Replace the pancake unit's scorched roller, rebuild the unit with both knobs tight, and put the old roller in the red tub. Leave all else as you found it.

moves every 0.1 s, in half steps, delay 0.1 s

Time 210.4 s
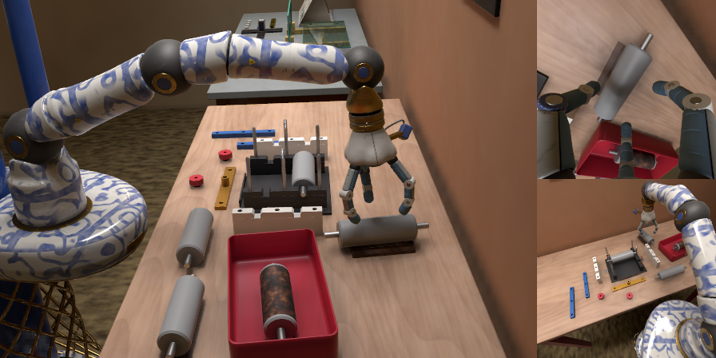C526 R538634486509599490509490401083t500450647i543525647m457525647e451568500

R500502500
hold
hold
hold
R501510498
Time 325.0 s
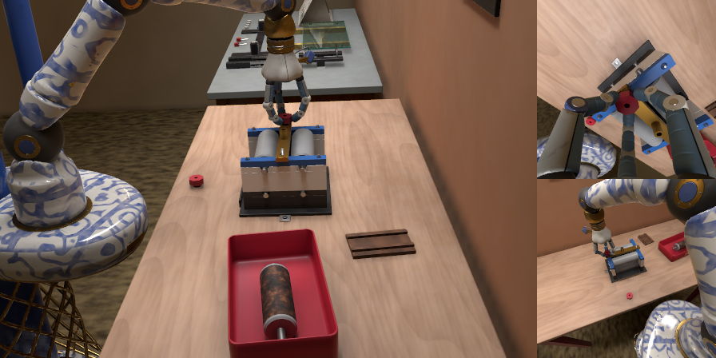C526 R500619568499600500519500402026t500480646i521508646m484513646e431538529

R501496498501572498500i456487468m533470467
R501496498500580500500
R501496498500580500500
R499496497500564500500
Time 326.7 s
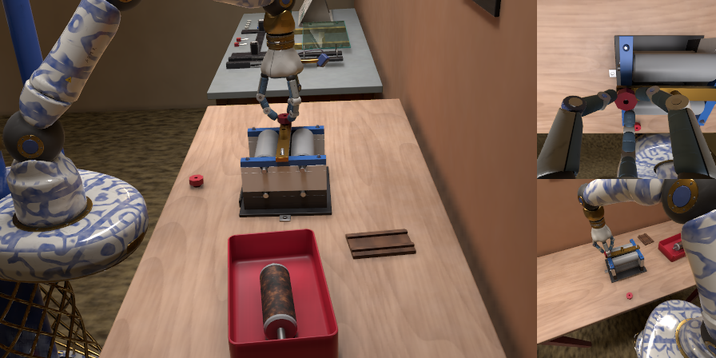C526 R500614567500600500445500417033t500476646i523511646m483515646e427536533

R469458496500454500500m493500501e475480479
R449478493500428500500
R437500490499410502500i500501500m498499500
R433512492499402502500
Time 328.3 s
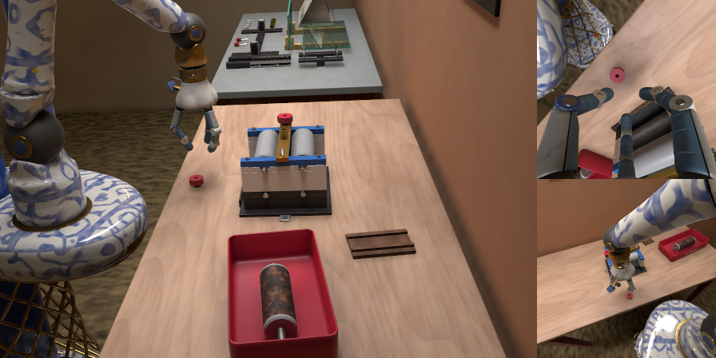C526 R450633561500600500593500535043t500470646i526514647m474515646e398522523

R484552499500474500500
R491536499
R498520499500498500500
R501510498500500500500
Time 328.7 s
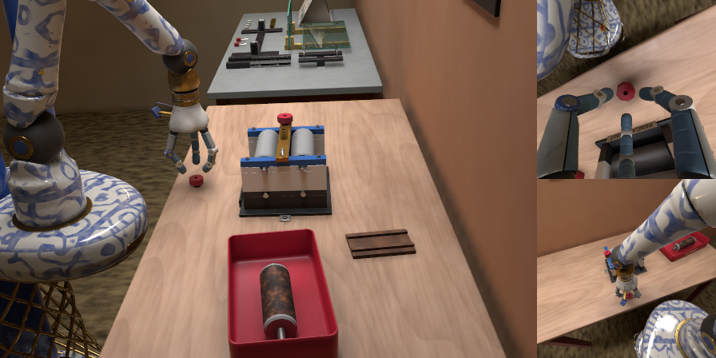C526 R447643561500600500586500551043t500470646i526514647m474515646e403523523

R501504498
hold
hold
hold
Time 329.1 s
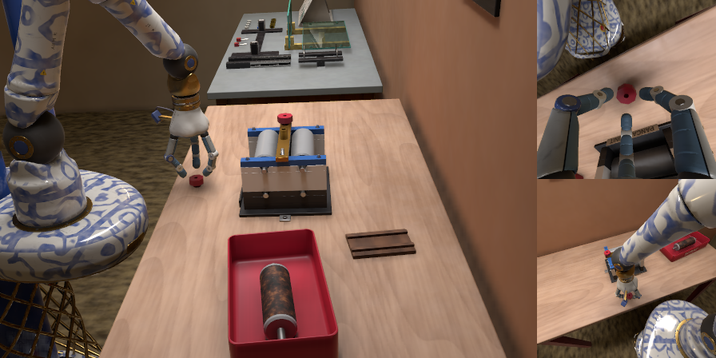C526 R447644561500600500586500551043t500470646i526514647m474515646e404523523

R500512500
R500524500
R500530500e532512495
R500528500e529510495
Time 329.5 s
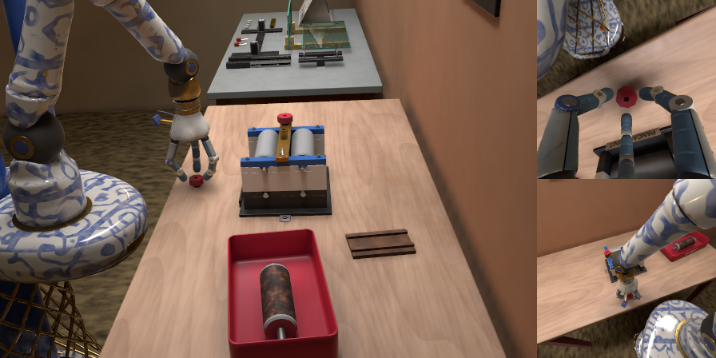C526 R447648561500600500586500551043t500470646i526514647m474515646e408525523

R498518499
R500506500
hold
hold
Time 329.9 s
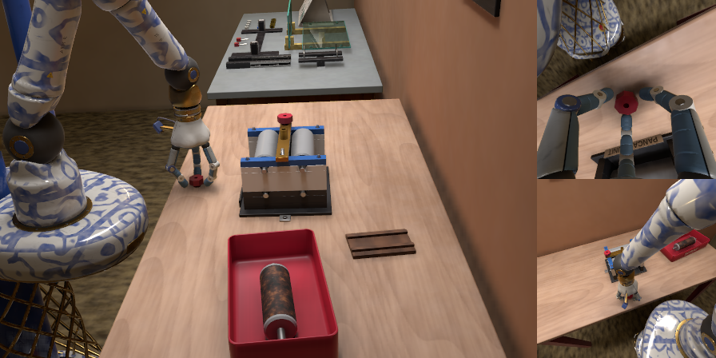C526 R447651561500600500586500551043t500470646i526514647m474515646e410526523

Rt500502500i497499500m502499500
Rt500504500i495498500m504498500
hold
Rt500504500i496497500m504498500
Rt500504500i496497500m504498500
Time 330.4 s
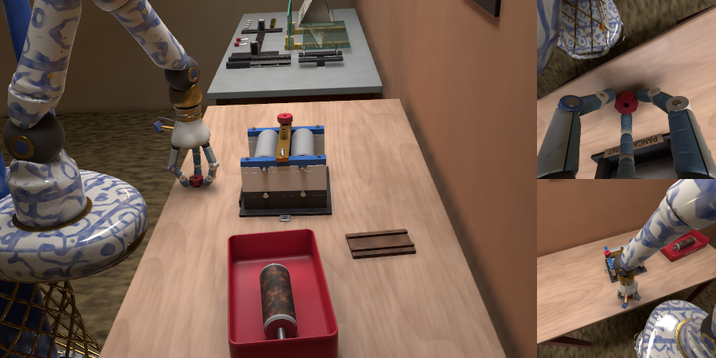C526 R447651561500600500586500551034t500475646i521512647m478513646e410526523

Rt500504500i496497500m504498500
Rt500499500i499500500m504498500
Rt500502499i496498498m503498499
Rt500508497i490494495m509495496
Rt500513495i484491492m514492493
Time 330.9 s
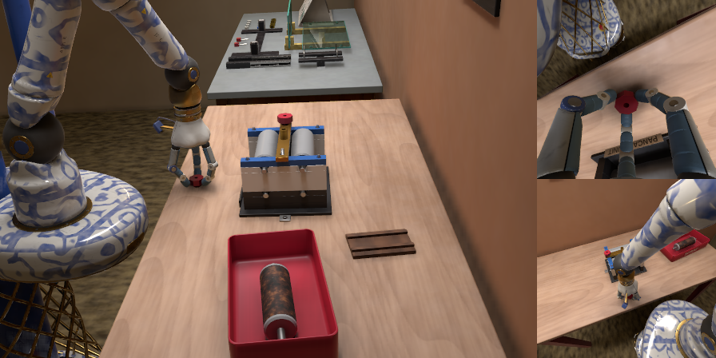C526 R447651561500600500586500551030t500476646i519511647m480511647e410526523

R500498500t500513495i483490492m516491492
R500488500i484490491
R500474500500498500500m515492492
R502452497500492500500
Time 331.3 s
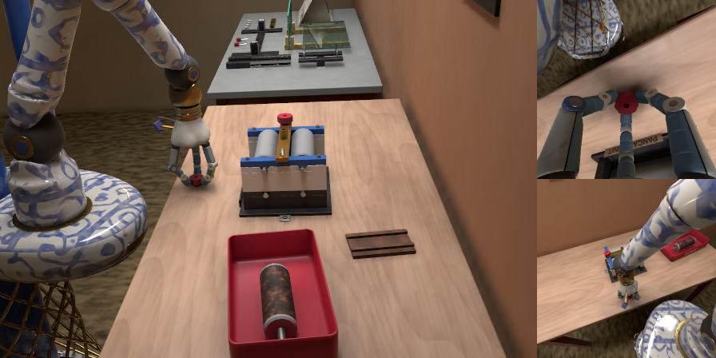C526 R447649561500600500586500551027t500477646i518511646m481510646e408525522

R510430492500484500500i484490492
R527416482500462500500
R540412471499438502500
R552420465499420502500
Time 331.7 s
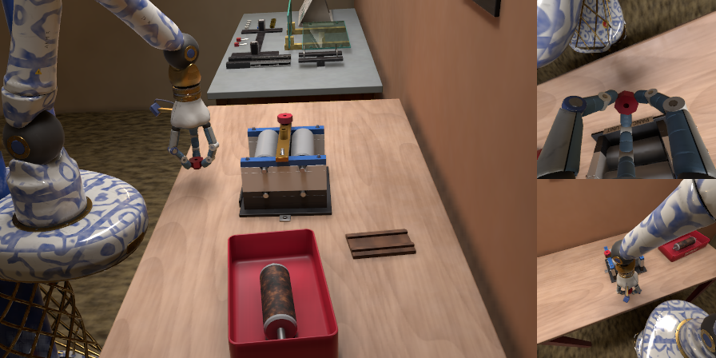C526 R451634558500600500574500567027t500477646i518511646m481510646e396521521

R560434460500410500500
R564448458500404500500
R564458458497404501500
R564466458497404501500
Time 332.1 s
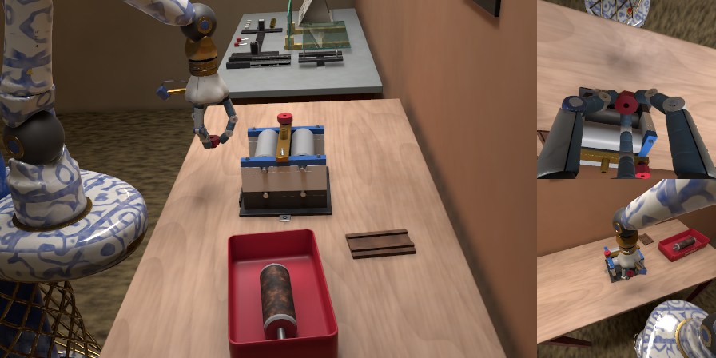C526 R461622551500600501527499596027t500477646i518511646m481510646e396521519

R562470457498406499500i485490492m515494493
R562474457498406499500
R562476457498404499500
R562478460500404500500
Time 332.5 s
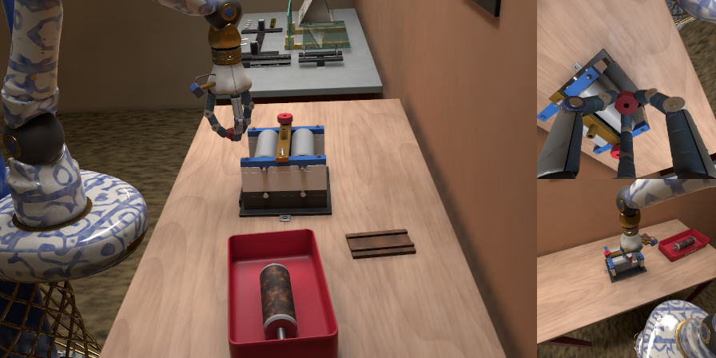C526 R476615541500600500452500588027t500477646i519510646m482511646e407525510

R562478460500404500500
R561480459498406499500e547534450
R558484459499408497500
R549488465501422498500
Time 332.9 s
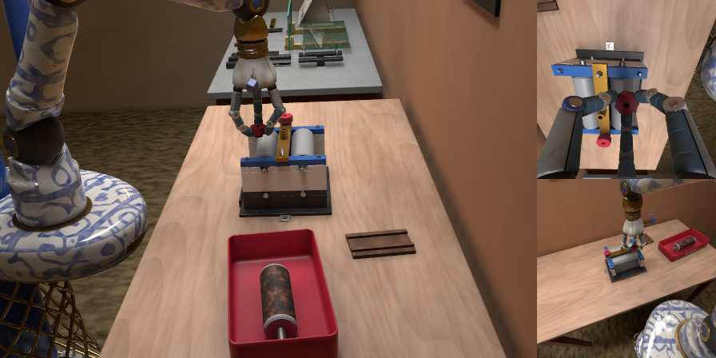C526 R489611533499600500407499537027t500477646i519510646m482511646e417532500

R541494474500436500500
R528500483498456499500
R518504490498472499500
R508504496500486500500
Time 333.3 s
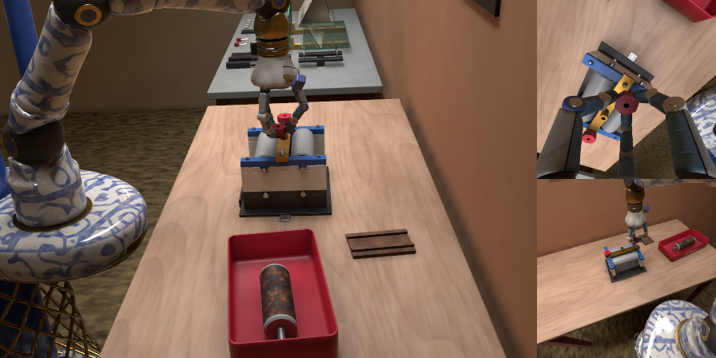C526 R497610527500600500400500496027t500477646i519510646m482511646e423537495

R504504498
hold
R498500499499500497500
hold
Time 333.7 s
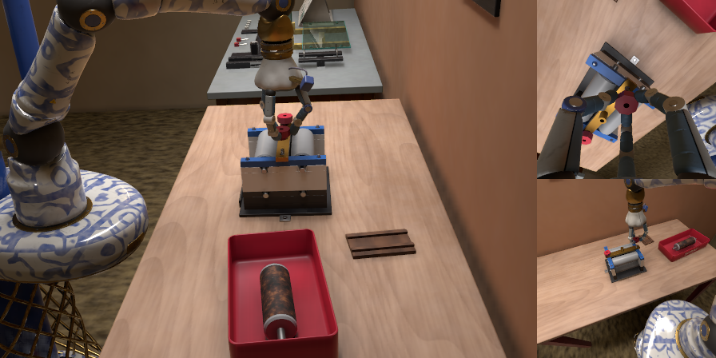C526 R497610527500600500400500492027t500477646i519510646m482511646e423537495

R500500500500500500500
hold
R500500500
hold
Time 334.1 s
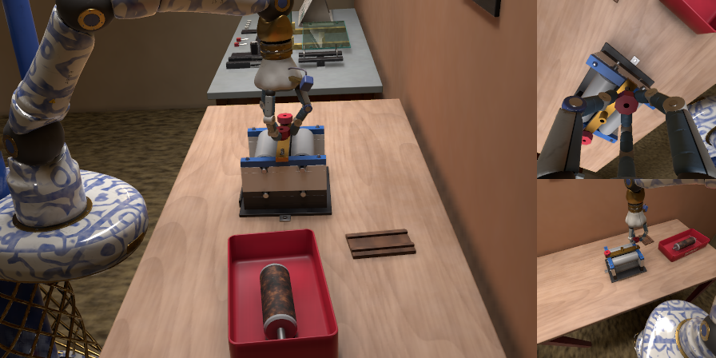C526 R498611527500600500400500492027t500477646i519510646m482511646e423538495

hold
R500508500
R500516500
R498524499
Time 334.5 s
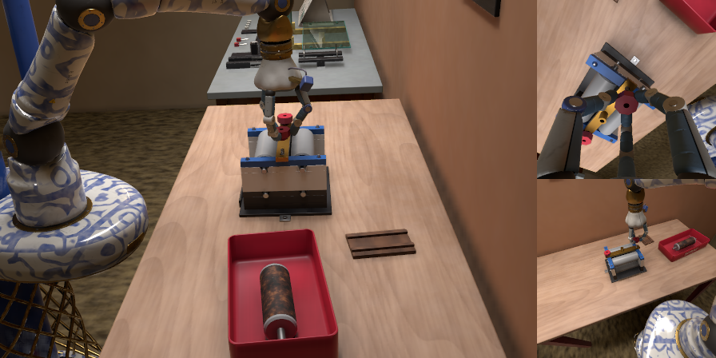C526 R497612527500600500400500492027t500477646i519510646m482511646e423538495

R498524499499500497500
R500520500
R499514502
R500512500
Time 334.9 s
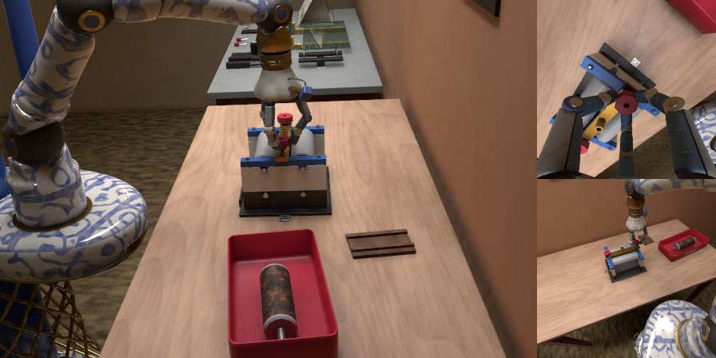C526 R497616527501600500400501492027t500477646i519510646m482511646e423538494

R500510500
R500508500
R500504500
R500504500
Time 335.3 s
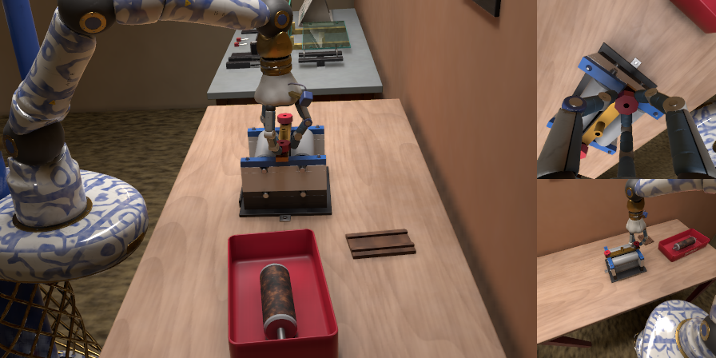C526 R497618527501600500400501492027t500477646i519510646m482511646e424538494

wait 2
R500504500500520500500
R500504500500542500500
R500504500500572500500
R500504500502594501500
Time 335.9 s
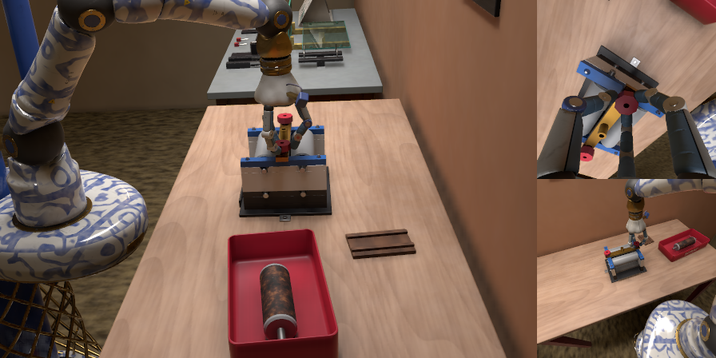C526 R497618527501600500401501512027t500477646i519510646m482511646e423537497

R500504500502606501500
R500504500500610500500
R498502499500610500500
R498504499500610500500
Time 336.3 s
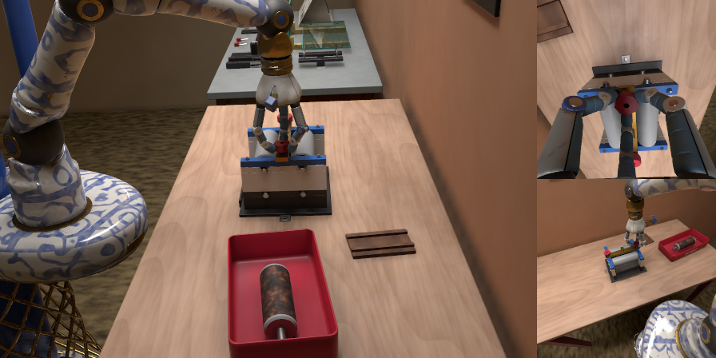C526 R498618527501600499436501577027t500477646i519510646m482511646e422535502

R498504499502610501500
R497502501502610501500
R499502502500608500500
R499502502500610500500
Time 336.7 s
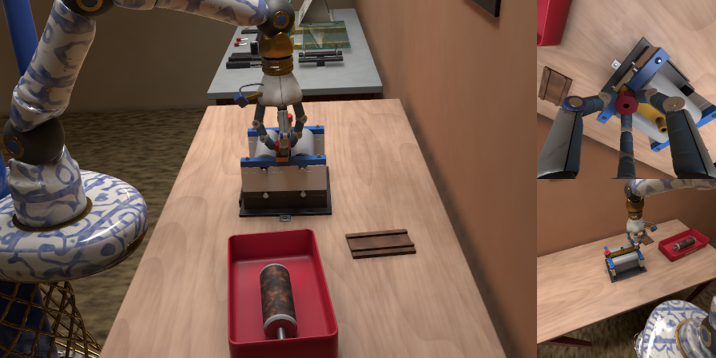C526 R498618527500600499510501600027t500477646i519510646m481511646e422533508

R497502501501610498500
R497502501501610498500
R499502502500610500500
R499502502502610501500
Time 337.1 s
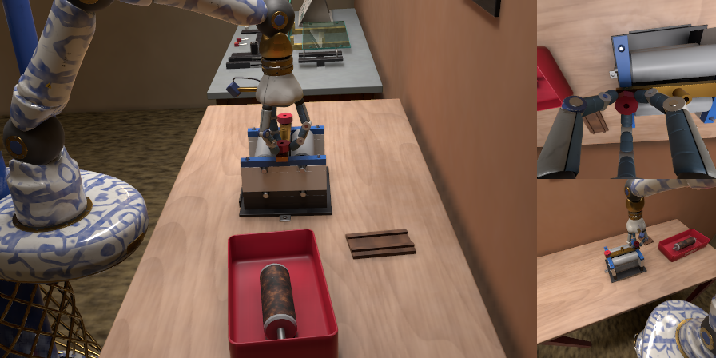C526 R498618527500600499577500564027t500478646i519511646m481511646e421532512

R499502502502610501500
R499502502500608500500
R499502502500608500500
R499502502501610498500
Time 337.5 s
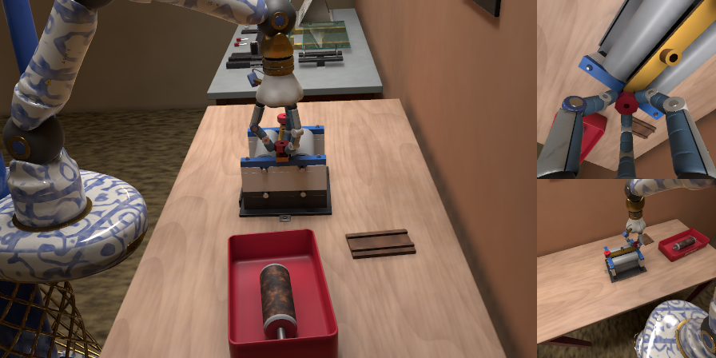C526 R497618527499600500600501491027t500478646i519511646m481511646e421532516

R499502502501610498500
R499502502500610500500
R499502502500610500500
R499502502501610498500
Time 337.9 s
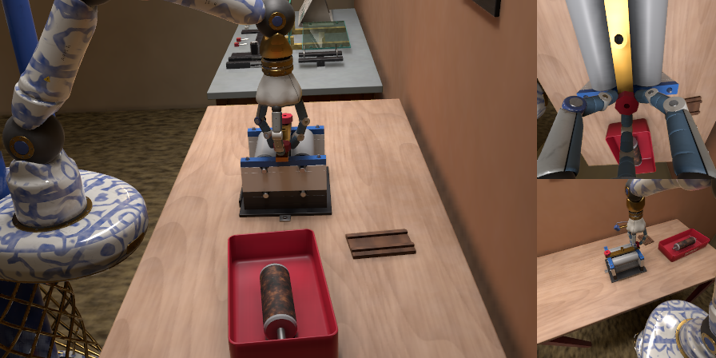C526 R497618527499600500563501422027t500478646i519511646m482511646e420531519

R499502502501608498500
R499502502502610501500m514492493
R499502502502610501500
R499502502500610500500
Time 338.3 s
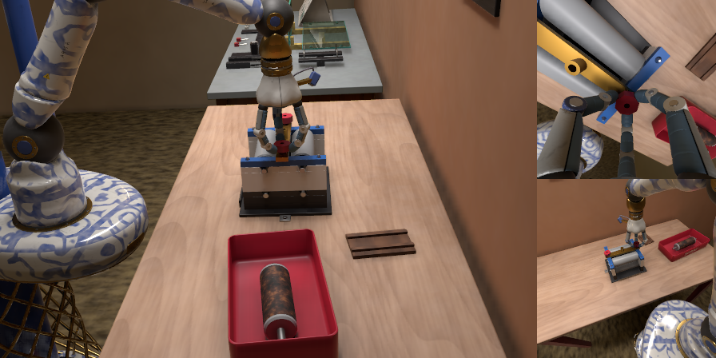C526 R497618527500600501490501401027t500478646i519511646m482511646e420531523

R499502502500608500500t501512494e498498511
R499502502500610500500
R499502502500610500500
R499500502500604500500
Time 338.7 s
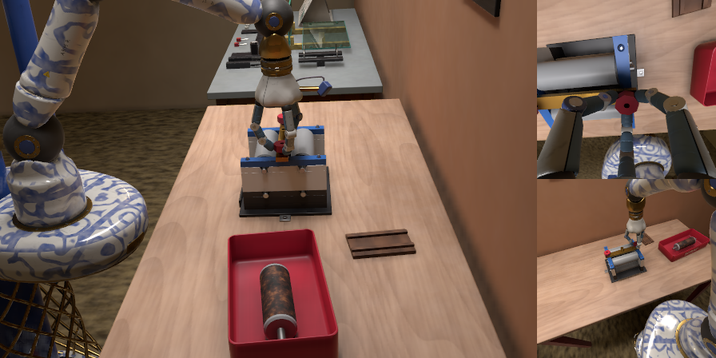C526 R497618527501600501429501430027t500478646i519510646m482511645e420530524

R500500500500584500500
R500500500500560500500t501513495m512492494
R498500499500532500500
hold
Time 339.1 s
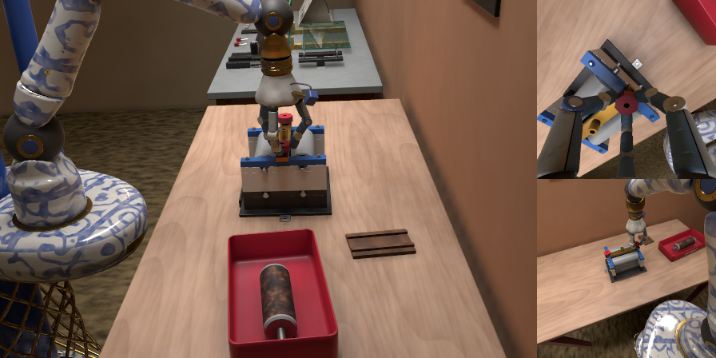C526 R497618527501600500401501487027t500478646i519510646m482511645e419531527

hold
R499500502500502500500t501510496i487493494m510495496
R500500500500504500500t500503499i496498499m503498499e498500511
R500498500500504500500t500499500i501500500m499500500e501502510
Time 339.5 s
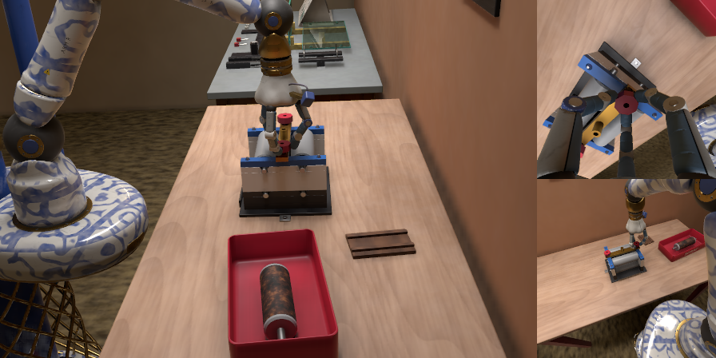C526 R497618527501600500401501490028t500477646i519510646m482510646e419531528

R500498500502498501500t500499500i501500500m499501500e502502504
R501498498501480503500t500498500i501501500m499501500
R501498498499456502500t500498500i502501500m498501500
R500498500500426500500t500497500i503502500m497502500
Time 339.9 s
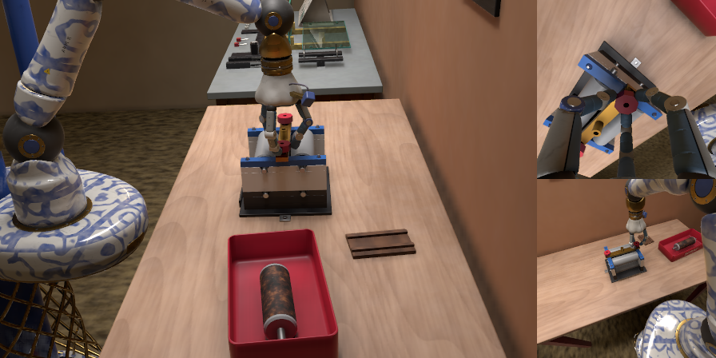C526 R497618527499600500402499481032t500475646i521512647m479511646e420531528

R498498499500400500500m497502499
R500500500500388500500i503502500m498502500
R500500500500386500500t500499500m498502500
R500500500500386500500
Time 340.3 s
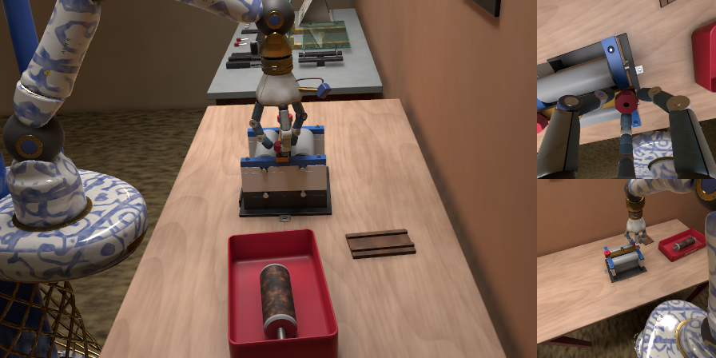C526 R497618527500600500438500422039t500472646i524513647m476513646e420531525

R500500500500386500500t500499500m499501501
R500500500500386500500i500501500
R500500500500386500500
R500498500500386500500
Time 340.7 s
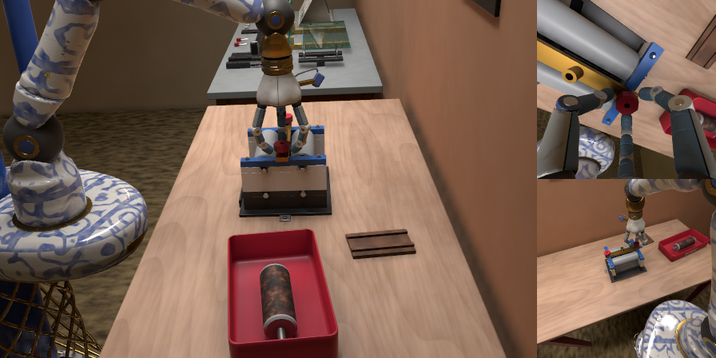C526 R497618527500600500516500401042t500471646i525514647m475515647e420531522

R500500500500386500500
R500500500499386502500
R500500500499388502500
R500500500500386500500m499500500
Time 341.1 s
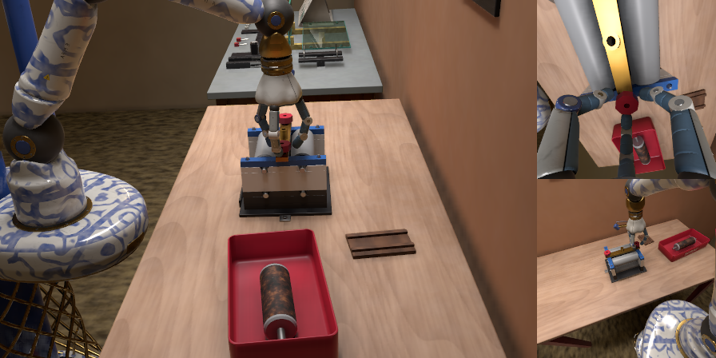C526 R497618527500600500584500445042t500471646i525515647m475515647e420531518

R500500500500386500500
R500500500500386500500
R500500500499388502500
R499498497499386502500
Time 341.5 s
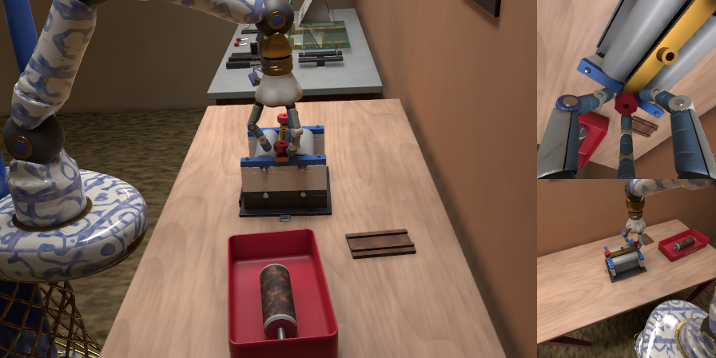C526 R498618527500600500597500524042t500471646i525515647m474515647e421531515

R500498500500386500500
R500500500500386500500
R500500500500386500500
R500500500500388500500
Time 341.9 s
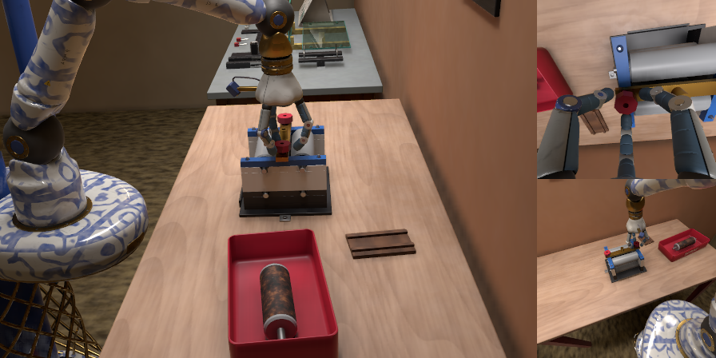C526 R497618527500600500548500588042t500471646i525515647m474515647e421532511

R500500500500386500500
R500500500497386501500e506508473
R500500500498386499500
R500500500500386500500
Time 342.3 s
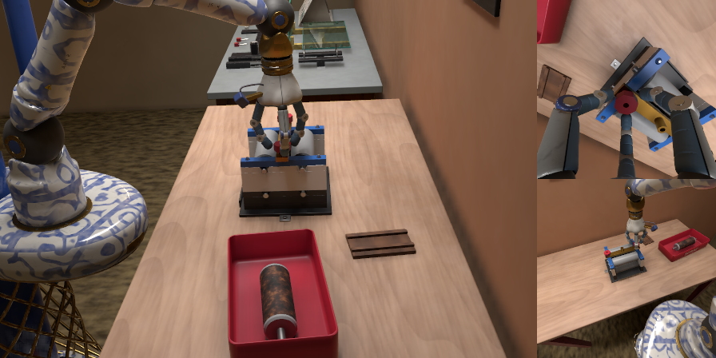C526 R498618527500600500467500595042t500471646i525515647m474515647e422533505

R499500502499386502500
R500500500499386502500
R500500500500388500500
R500500500500388500500
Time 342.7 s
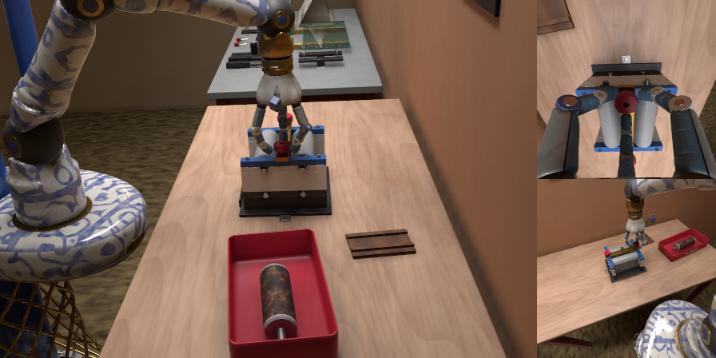C526 R498618527500600500408500540042t500471646i525515647m474515647e423536500

R500500500500390500500
R500500500500410500500e508518469
R500500500500438500500e511524462
R500500500500468500500
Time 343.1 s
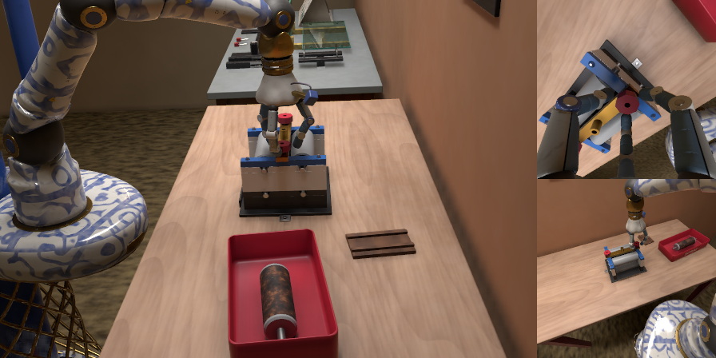C526 R497618527500600500404500471042t500471646i525515647m474515647e425539494

hold
R500498500500498500500
hold
hold
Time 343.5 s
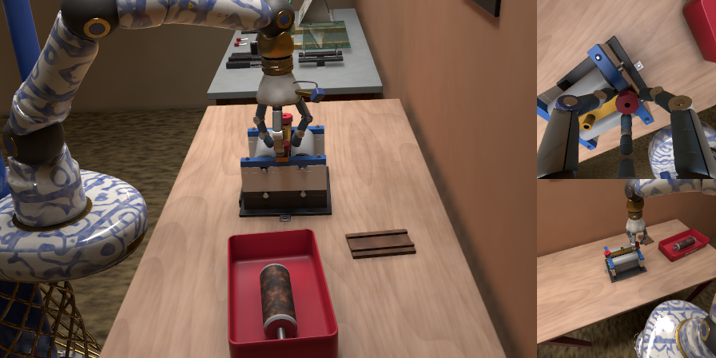C526 R498618527500600500408500462042t500471646i525515647m474515647e425540492

hold
R498500499500504500500t500502500i497498500m503499500e503504492
R498500499500506500500t500504500i495497500m505498500e503508488
R498500499500506500500t500504500m505497500e503508488
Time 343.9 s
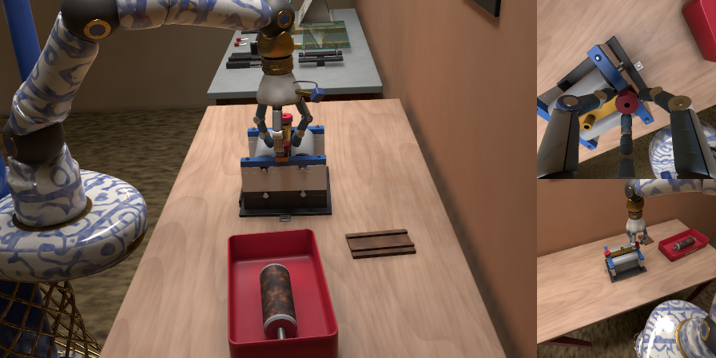C526 R497618527500600500407500464038t500473646i523513647m476514647e426541491

R500498500500506500500t500504500i495497500m505497500e503506492
R500498500500510500500t500504500i495497500m505497500e502502497
R500500500500516500500t500504500i499499499m501499499
R500500500500530500500t500500501i498499499m502499499
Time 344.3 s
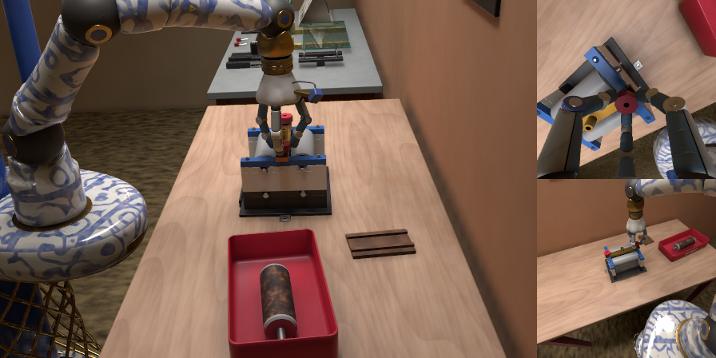C526 R497618527500600500404500471030t500477647i520511648m480512647e426541490

R500500500500548500500t500512495i482490491m518489491
R500500500500574500500t500524487i467482478m532481479
R500500500500596500500t500533479i460477466m540476466
R500498500500608500500
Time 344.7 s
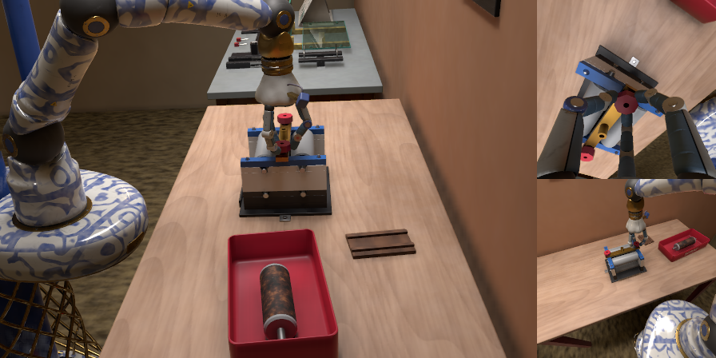C526 R497618527500600500402500520026t500479646i518511646m482511646e425539494

R500498500501612498500t500531480m538476467
R500498500501612498500
R500498500500612500500
R500498500500612500500
